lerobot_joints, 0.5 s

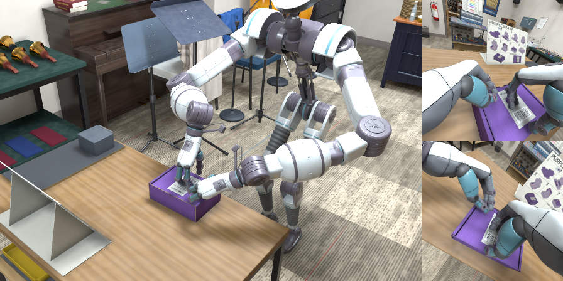R joints 89 18 -63 86 43 -87 50, 807 50 899, -20 -2 -98, 97 12 -20, 47, tips 22 22 153, 30 86 153, 6 91 153. L joints 92 46 -78 83 99 -28 31, 870 116 900, -6 -73 -68, -100 9 -1, 0, tips 22 -52 152, 30 -68 154, 6 -63 153. Torso joints 445. Base. Camera 1725 937 1841, -64 -56 -52, -67 74 2
{"right_j1.pos": 89.2, "right_j2.pos": 18.4, "right_j3.pos": -63.4, "right_j4.pos": 86.4, "right_j5.pos": 42.8, "right_j6.pos": -87.4, "right_j7.pos": 49.5, "right_grip.pos": 39, "right_thumb_x.pos": 21.6, "right_thumb_y.pos": 21.8, "right_thumb_z.pos": 153.0, "right_index_x.pos": 30.1, "right_index_y.pos": 86.2, "right_index_z.pos": 153.5, "right_middle_x.pos": 5.9, "right_middle_y.pos": 91.3, "right_middle_z.pos": 153.4, "left_j1.pos": 91.7, "left_j2.pos": 45.9, "left_j3.pos": -77.5, "left_j4.pos": 82.6, "left_j5.pos": 98.7, "left_j6.pos": -27.7, "left_j7.pos": 30.9, "left_grip.pos": 0, "left_thumb_x.pos": 22.1, "left_thumb_y.pos": -52.3, "left_thumb_z.pos": 152.4, "left_index_x.pos": 30.3, "left_index_y.pos": -67.6, "left_index_z.pos": 154.2, "left_middle_x.pos": 6.4, "left_middle_y.pos": -62.7, "left_middle_z.pos": 153.4, "t1.pos": 445.4, "forward.pos": 0.0, "left.pos": 0.0, "turn_left.pos": 0.0}

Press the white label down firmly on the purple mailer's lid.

{"right_j1.pos": 90.6, "right_j2.pos": 15.7, "right_j3.pos": -62.8, "right_j4.pos": 77.0, "right_j5.pos": 42.9, "right_j6.pos": -83.7, "right_j7.pos": 44.6, "right_grip.pos": 50, "right_thumb_x.pos": 21.3, "right_thumb_y.pos": 21.3, "right_thumb_z.pos": 152.9, "right_index_x.pos": 30.5, "right_index_y.pos": 103.3, "right_index_z.pos": 154.8, "right_middle_x.pos": 6.0, "right_middle_y.pos": 98.4, "right_middle_z.pos": 156.1, "left_j1.pos": 91.4, "left_j2.pos": 45.6, "left_j3.pos": -77.6, "left_j4.pos": 82.0, "left_j5.pos": 99.0, "left_j6.pos": -28.0, "left_j7.pos": 30.5, "left_grip.pos": 0, "left_thumb_x.pos": 23.0, "left_thumb_y.pos": -55.1, "left_thumb_z.pos": 151.6, "left_index_x.pos": 29.6, "left_index_y.pos": -65.6, "left_index_z.pos": 153.7, "left_middle_x.pos": 5.3, "left_middle_y.pos": -64.1, "left_middle_z.pos": 154.1, "t1.pos": 444.7, "forward.pos": 0.0, "left.pos": -0.1, "turn_left.pos": 0.0}
